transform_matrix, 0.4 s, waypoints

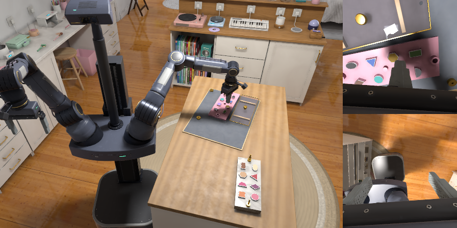R 395 -203 1284, 0 0 -100, 0 -100 0, 110. L -153 667 975, -1 1 -100, 70 -72 -1, 0. Base. Camera 1144 317 1983, -76 1 -65, 2 100 -1
right matrix: 1.000 -0.001 -0.001 0.395 -0.001 -1.000 -0.001 -0.203 -0.001 0.001 -1.000 1.284; gripper: 0.110
left matrix: 0.719 0.695 -0.005 -0.153 0.695 -0.719 0.006 0.667 0.000 -0.008 -1.000 0.975; gripper: 0.000
base: 0.000 0.000 0.000

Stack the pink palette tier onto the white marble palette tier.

right matrix: 1.000 -0.001 0.000 0.395 -0.001 -1.000 0.001 -0.203 0.000 -0.001 -1.000 1.285
left matrix: 0.372 0.928 -0.005 -0.196 0.928 -0.372 0.000 0.666 -0.002 -0.004 -1.000 0.965; gripper: 0.029
